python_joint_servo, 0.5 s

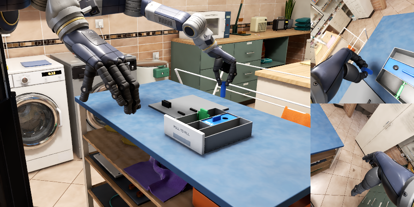R joints 95 95 -79 131 -111 75 -119, 377 -332 276, 0 1 -100, 94 -34 0, 96, tips 15 -12 123, 21 106 124, 4 106 125, -13 107 122, -28 104 102. L joints 38 89 -104 69 63 -50 56, 665 252 162, 2 0 -100, -98 -19 -2, 10, tips 14 -31 125, 25 -54 127, 6 -58 125, -10 -43 56, -22 -42 51. Torso joints 700. Base. Camera 528 -888 463, -10 94 -32, 99 10 -1
right.servo_j([1.650, 1.659, -1.384, 2.291, -1.934, 1.307, -2.081])
right.gripper.move(0.096)
right.move_thumb(0.015, -0.012, 0.123)
right.move_index(0.021, 0.106, 0.124)
right.move_middle(0.004, 0.106, 0.125)
right.move_ring(-0.013, 0.107, 0.122)
right.move_little(-0.028, 0.104, 0.102)
left.servo_j([0.665, 1.555, -1.821, 1.204, 1.094, -0.879, 0.983])
left.gripper.move(0.010)
left.move_thumb(0.014, -0.031, 0.125)
left.move_index(0.025, -0.054, 0.127)
left.move_middle(0.006, -0.058, 0.125)
left.move_ring(-0.010, -0.043, 0.056)
left.move_little(-0.022, -0.042, 0.051)
torso.move(0.700)
base.move(0.000, 0.000, 0.000)

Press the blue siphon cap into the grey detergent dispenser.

right.servo_j([1.650, 1.652, -1.399, 2.295, -1.950, 1.303, -2.076])
left.servo_j([0.548, 1.455, -1.814, 1.144, 1.160, -0.715, 0.672])
left.gripper.move(0.000)
left.move_thumb(0.019, -0.051, 0.119)
left.move_index(0.022, -0.043, 0.123)
left.move_middle(0.006, -0.049, 0.121)
left.move_little(-0.021, -0.042, 0.051)
torso.move(0.704)
